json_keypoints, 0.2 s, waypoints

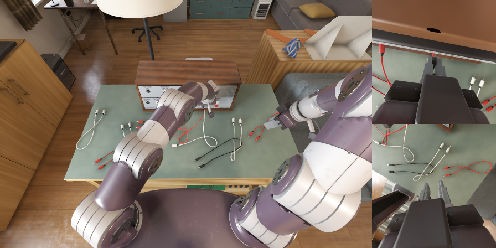R 413 -339 232, 28 25 -93, 64 -77 -1, 24. L 637 -99 83, 42 1 -91, 1 -100 -1, 11. Base. Head 0 55. Camera 39 -2 783, 56 0 -83, 0 -100 0
{"right": {"points": [378.9, -368.7, 343.6, 399.1, -322.4, 232.5, 427.0, -356.0, 232.2]}, "left": {"points": [586.6, -100.2, 192.5, 636.9, -114.5, 83.4, 636.7, -83.9, 83.6]}, "base": [0.0, 0.0, 0.000], "head": [-0.001, 0.961]}

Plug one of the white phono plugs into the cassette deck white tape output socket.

{"right": {"points": [379.3, -368.6, 343.5, 399.4, -322.4, 232.4, 427.3, -356.0, 232.1]}, "left": {"points": [596.1, -100.1, 192.2, 646.7, -109.1, 83.3, 646.6, -89.1, 83.4]}}
